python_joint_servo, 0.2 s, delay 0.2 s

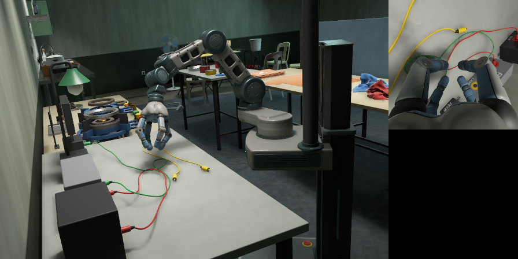R joints 50 -80 27 94 -36 36 10, 496 248 98, -1 53 -85, 69 61 38, 37, tips 0 -28 158, 28 0 157, 0 27 158, -28 0 158. Torso joints 541. Base. Camera 61 1387 502, 23 -93 -29, -97 -21 -10
arm.servo_j([0.878, -1.389, 0.480, 1.633, -0.622, 0.635, 0.175])
arm.gripper.move(0.037)
arm.move_thumb(0.000, -0.028, 0.158)
arm.move_index(0.028, 0.000, 0.157)
arm.move_middle(0.000, 0.027, 0.158)
arm.move_ring(-0.028, 0.000, 0.158)
torso.move(0.541)
base.move(0.000, 0.000, 0.000)

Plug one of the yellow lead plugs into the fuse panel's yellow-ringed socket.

arm.servo_j([0.888, -1.440, 0.555, 1.659, -0.768, 0.525, 0.073])
arm.move_middle(0.000, 0.028, 0.157)
